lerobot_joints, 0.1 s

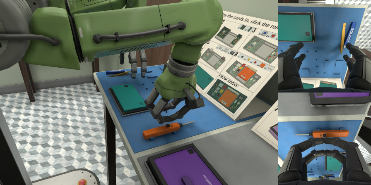R joints 2 -34 51 80 150 119 -42, 377 -165 43, 0 17 -99, -100 0 0, 0, tips 19 -7 131, 18 5 131, -18 6 131, -18 -6 131. L joints -15 -18 29 95 130 135 55, 386 113 63, 0 -1 -100, 0 100 -1, 114, tips 19 65 147, 18 -65 146, -18 -65 147, -18 65 147. Torso joints 818. Base. Camera 147 -485 350, 36 77 -53, 92 -38 6
{"right_j1.pos": 2.0, "right_j2.pos": -34.1, "right_j3.pos": 50.9, "right_j4.pos": 79.6, "right_j5.pos": 149.6, "right_j6.pos": 119.0, "right_j7.pos": -41.5, "right_grip.pos": 0, "right_thumb_x.pos": 18.6, "right_thumb_y.pos": -6.9, "right_thumb_z.pos": 130.8, "right_index_x.pos": 18.4, "right_index_y.pos": 5.5, "right_index_z.pos": 130.9, "right_middle_x.pos": -18.4, "right_middle_y.pos": 6.1, "right_middle_z.pos": 130.7, "right_ring_x.pos": -18.4, "right_ring_y.pos": -6.3, "right_ring_z.pos": 130.7, "left_j1.pos": -15.2, "left_j2.pos": -18.0, "left_j3.pos": 28.8, "left_j4.pos": 95.4, "left_j5.pos": 130.1, "left_j6.pos": 134.9, "left_j7.pos": 54.7, "left_grip.pos": 90, "left_thumb_x.pos": 18.9, "left_thumb_y.pos": 65.0, "left_thumb_z.pos": 146.5, "left_index_x.pos": 18.4, "left_index_y.pos": -65.0, "left_index_z.pos": 146.4, "left_middle_x.pos": -18.4, "left_middle_y.pos": -64.9, "left_middle_z.pos": 146.6, "left_ring_x.pos": -18.4, "left_ring_y.pos": 64.8, "left_ring_z.pos": 146.5, "t1.pos": 818.1, "forward.pos": 0.0, "left.pos": 0.0, "turn_left.pos": 0.0}

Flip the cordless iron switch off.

{"right_j1.pos": 2.1, "right_j2.pos": -34.1, "right_j3.pos": 50.5, "right_j4.pos": 79.5, "right_j5.pos": 150.1, "right_j6.pos": 118.5, "right_j7.pos": -41.4, "right_grip.pos": 0, "right_thumb_x.pos": 18.6, "right_thumb_y.pos": -4.8, "right_thumb_z.pos": 129.4, "right_index_x.pos": 18.4, "right_index_y.pos": 1.6, "right_index_z.pos": 129.4, "right_middle_x.pos": -18.4, "right_middle_y.pos": 2.5, "right_middle_z.pos": 129.0, "right_ring_x.pos": -18.4, "right_ring_y.pos": -2.9, "right_ring_z.pos": 129.2, "left_j1.pos": -5.2, "left_j2.pos": -16.3, "left_j3.pos": 31.4, "left_j4.pos": 92.1, "left_j5.pos": 128.1, "left_j6.pos": 136.8, "left_j7.pos": 43.3, "left_grip.pos": 90, "left_thumb_x.pos": 18.9, "left_thumb_y.pos": 64.9, "left_thumb_z.pos": 146.6, "left_index_x.pos": 18.4, "left_index_y.pos": -65.2, "left_index_z.pos": 146.7, "left_middle_x.pos": -18.4, "left_middle_y.pos": -65.5, "left_middle_z.pos": 147.0, "left_ring_x.pos": -18.4, "left_ring_y.pos": 64.4, "left_ring_z.pos": 147.0, "t1.pos": 818.1, "forward.pos": 0.1, "left.pos": 0.0, "turn_left.pos": 0.0}
